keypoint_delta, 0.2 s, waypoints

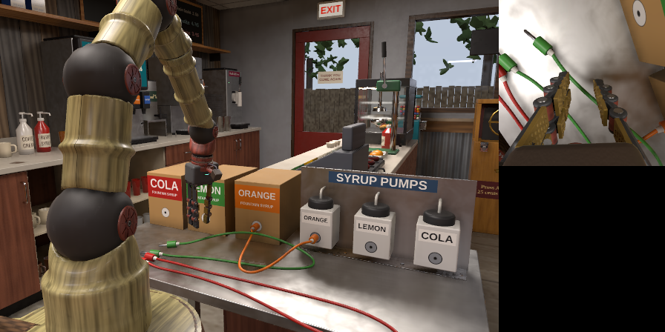R -155 365 1106, -8 99 10, 76 -1 65, 33. Base. Camera 1264, 0 18 98, 100 1 0

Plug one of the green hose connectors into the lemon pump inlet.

R452507505512501475480502501 B500500500
